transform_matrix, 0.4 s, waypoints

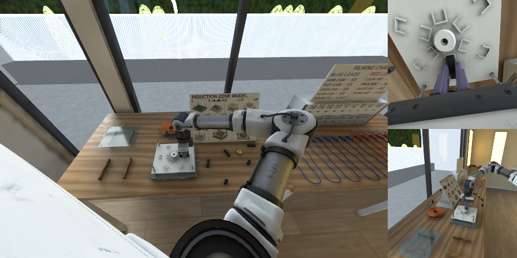R 591 259 67, 0 0 -100, 88 48 -1, 14. Base. Camera 245 36 629, 66 32 -68, 44 -90 0
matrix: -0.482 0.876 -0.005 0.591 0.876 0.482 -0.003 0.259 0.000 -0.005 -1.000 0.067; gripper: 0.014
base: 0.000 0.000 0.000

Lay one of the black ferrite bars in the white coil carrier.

matrix: -0.482 0.876 -0.005 0.591 0.876 0.482 -0.002 0.259 0.001 -0.005 -1.000 0.069; gripper: 0.024
